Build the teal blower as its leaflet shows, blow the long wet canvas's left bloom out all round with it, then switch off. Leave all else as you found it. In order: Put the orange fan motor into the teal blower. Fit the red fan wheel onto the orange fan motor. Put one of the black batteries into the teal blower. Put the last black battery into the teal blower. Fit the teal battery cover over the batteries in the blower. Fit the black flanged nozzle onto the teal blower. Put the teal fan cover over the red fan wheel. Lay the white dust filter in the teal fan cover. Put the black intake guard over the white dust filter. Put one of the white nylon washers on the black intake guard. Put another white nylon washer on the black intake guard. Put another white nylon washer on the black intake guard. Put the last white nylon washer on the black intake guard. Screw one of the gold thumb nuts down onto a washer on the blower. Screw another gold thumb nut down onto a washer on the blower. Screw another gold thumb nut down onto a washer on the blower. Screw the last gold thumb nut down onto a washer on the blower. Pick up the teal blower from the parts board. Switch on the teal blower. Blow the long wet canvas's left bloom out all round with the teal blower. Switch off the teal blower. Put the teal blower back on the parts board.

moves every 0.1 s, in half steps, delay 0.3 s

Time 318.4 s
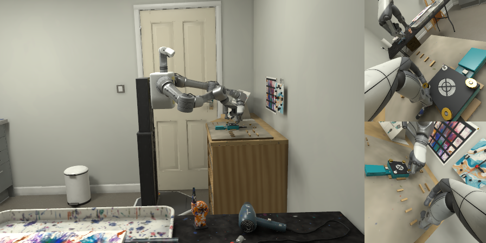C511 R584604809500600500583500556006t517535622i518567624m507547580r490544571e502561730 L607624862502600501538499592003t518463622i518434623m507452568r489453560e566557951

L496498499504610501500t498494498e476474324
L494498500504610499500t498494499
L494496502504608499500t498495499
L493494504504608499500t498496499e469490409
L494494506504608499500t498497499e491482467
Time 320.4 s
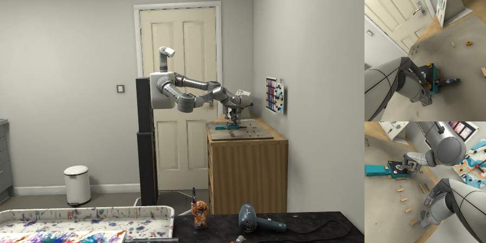C511 R584604809500600500583500556006t517535622i518567624m507547580r490544571e503561730 L605624861501600500544500410002t518462622i519435623m507452568r489453560e564554904

Lt498494498i501508497
Lt498494498
Lt498494498
Lt498494498
Lt498494498
Lt498494498
L497498503t498494498
Lt499496499i501505498
Lt500499500i500501500
Lt500501500i500499500
hold
Lt500501500i500499500
Lt500501500i500499500
Lt500503500i500497500
hold
Lt500503500m500501502r500501502
Lm500501506r500501505
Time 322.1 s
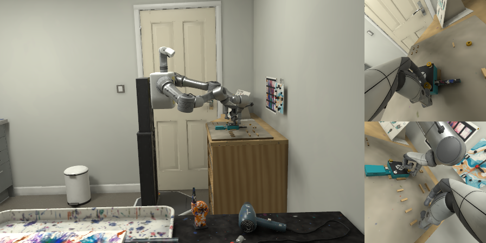C511 R584604809500600500583500556006t517535622i518567624m507547580r490544571e503561730 L605624861501600500544500410005t517464622i518434623m507452568r489453560e564554905

L499498503500484500500m500501509r500501506e493494479
L503498501500442500500m500501508r500501506e486478454
L504494501497408499500m499500506r500501505
L504492501497396499500r500502505e483498462
L500496506498394501500m500499502r500501503e494500496
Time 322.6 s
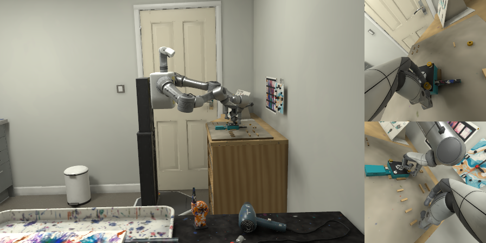C511 R584604809500600500583500556006t517535622i518567624m507547580r490544571e503561730 L605625861501600500549500413009t517467622i518431623m507453573r489455565e564553904

L496498508497396499500i499500500
L497498510497396499500
L497496510498394501500
L496496508496394501500e520510635
L498496505496394499500
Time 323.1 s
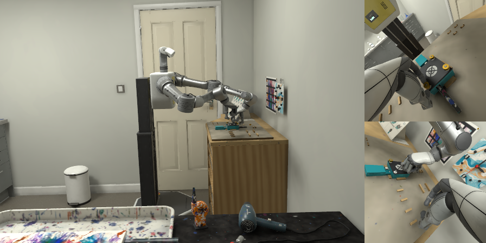C511 R584604808500600500583500556006t517535622i518567624m507547580r490544571e503561730 L606624860502600501599498488010t517467622i518430623m507453579r489457571e564551904

L496496506496396499500e500500635
L494498508495396498500
L496498508495400498500e491478604
L496498506495412498500
L495498504497422497500
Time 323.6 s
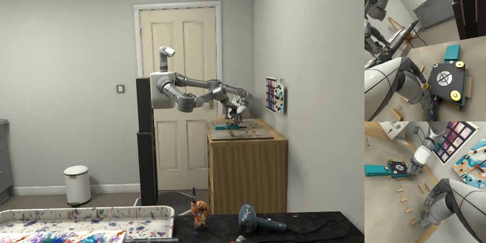C511 R584604809500600500583500556006t517535622i518567624m507547580r490544571e502561730 L607624861501600502564498577010t517467622i518430624m507453580r489456571e569552940

L492498503497428499500e491480541
L491498503496430499500e488516538
L489498504495430498500e483554536
L488500502497422497500
L492498501499408496500
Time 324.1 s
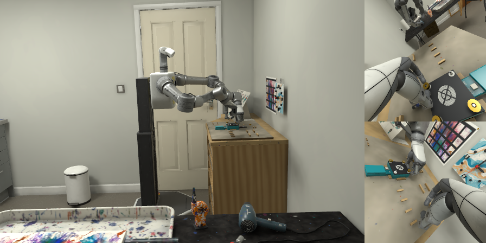C511 R584604809500600500583500556006t517535622i518567624m507547580r490544571e502561730 L607624862500600502486498599010t517467622i518430624m507453580r489456571e567543960

L494498500499398496500
L493496498499396496500i500501500e491576450
L493496498499394496500
L493496498501394497500e501548411
L494496500503418497500
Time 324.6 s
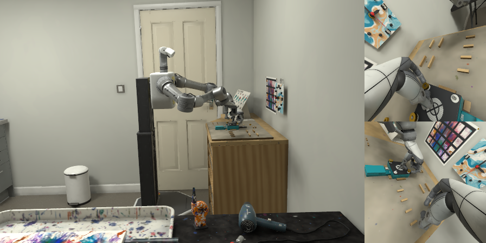C511 R584604809500600500583500556006t517535622i518567624m507547580r490544571e502561730 L606624863499600500413500550010t517467622i518430624m507453580r489456571e561567960

L494496500503462497500
hold
hold
hold
hold
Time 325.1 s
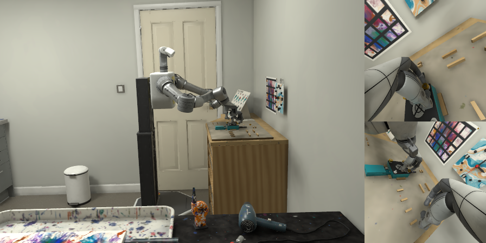C511 R584604808500600500583500556006t517535622i518567624m507547580r490544571e503561730 L605624862501600499401500485010t517467622i518430624m507453580r489456571e561574947

hold
L496498501
L496498501
hold
hold
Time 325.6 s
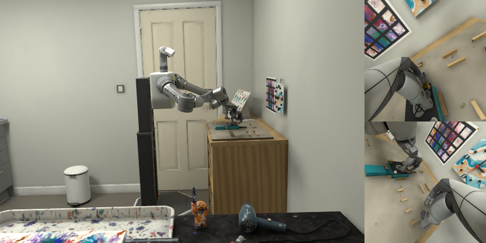C511 R584604809500600500583500556006t517535622i518567624m507547580r490544571e502561730 L605624862501600500401501485010t517467622i518430624m507453580r489456571e561574946

Lt500497500
Lt501495500
hold
Lt501495500
Lt501495500
Lt501495500
Lt500498500
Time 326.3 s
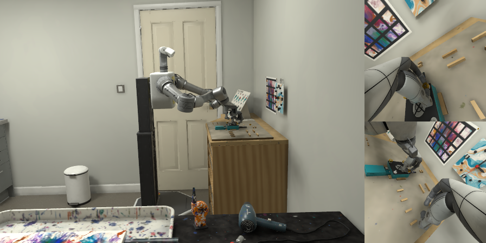C511 R584604809500600500583500556006t517535622i518567624m507547580r490544571e502561730 L605624862501600500401501485006t517463622i518430624m507453580r489456571e561574946

Lt500498499i501504499
Lt500496498i501507498m500500497r500500497
Lt500493497i501509496
L499498503500524500500t500493498i501508497m500500496r500500497
L499498503500566500500t500492498i501508497m500500497r500500497e504468560
L499498504500598500500t500492497m500500497r500500497
L502498506500608500500t500492497m500500497r500500497
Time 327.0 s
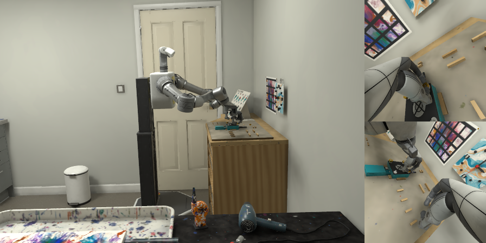C511 R584604809500600500583500556006t517535622i518567624m507547580r490544571e502561730 L605624862501600500401501485001t518460622i518431624m507453577r489456569e561574946

L501498504500610500500t500493497m500500497r500499497e504434560
L501498502499610503500
L500498500499600503500t500493497m500500497r500499497
L500498500498584501500
L503496501498572501500t500492498m500500497r500499498
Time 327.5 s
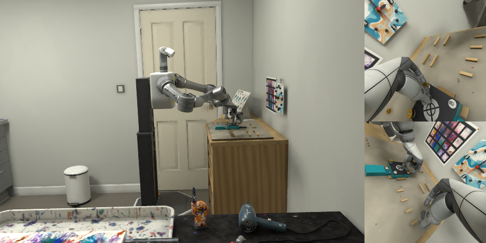C511 R584604809500600500583500556006t517535622i518567624m507547580r490544571e502561730 L605624862502600502423500564001t518459622i518432623m507453573r489456564e562562963

L503496501500568500500e516468461
L501496497500572500500t500492498m500499498r500498499e505542465
L497496499501576502500e504572454
L498498501501584504500
L497500497503598501500
